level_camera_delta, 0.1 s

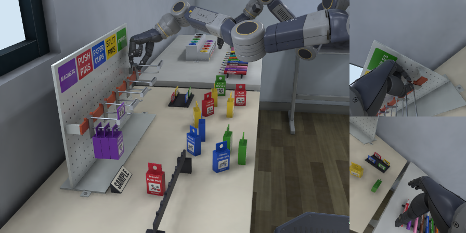R 237 406 1642, 0 100 0, -98 0 22, 96, tips 15 -12 123, 21 106 124, 4 106 125, -13 107 122, -28 104 102. L -144 382 1317, -29 92 -26, 95 25 -17, 1, tips 15 -36 124, 16 -58 125, 6 -45 63, -10 -43 56, -22 -42 51. Base. Camera 1388, -1 40 92, 100 3 0

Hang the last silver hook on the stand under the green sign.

R500500500 L500507501500500500499t503484494i502514495m500500500r500500500l501501500 B500500500
